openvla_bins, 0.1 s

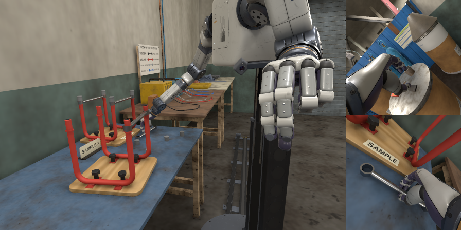R -180 115 1452, 5 97 25, -91 -6 41, 12, tips 15 33 125, 24 60 126, 6 61 125, -10 40 66, -21 39 59. L 138 25 267, -16 94 -31, 53 34 77, 40, tips 15 -19 124, 23 -74 126, 6 -75 125, -10 -40 66, -21 -39 60. Base. Camera 1201, -4 -97 -25

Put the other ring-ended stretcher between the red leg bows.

128 128 128 128 128 128 0 128 130 127 128 127 127 128 127 127 128 128 128 128 128 128 128 128 128 128 128 128 108 128 128 128 128 128 128 128 128 128 128 128 128 128 128 128 128 128 128
